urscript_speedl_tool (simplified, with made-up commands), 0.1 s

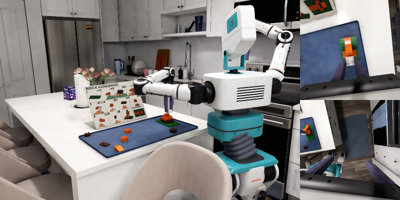R 594 104 1661, 0 100 0, 94 0 34, 128. L 117 427 1583, 0 100 0, 84 0 54, 30. Base. Camera 527, -1 22 98, 100 2 0

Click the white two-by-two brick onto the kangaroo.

right: speedl(in_tool([0.000, 0.000, 0.000, 0.00, 0.00, 0.00]), a=5)
right: rq_move(0)
left: speedl(in_tool([0.000, 0.001, 0.016, 0.00, 0.00, 0.00]), a=5)
left: rq_move(255)
set_base([0.000, 0.000, 0.00])
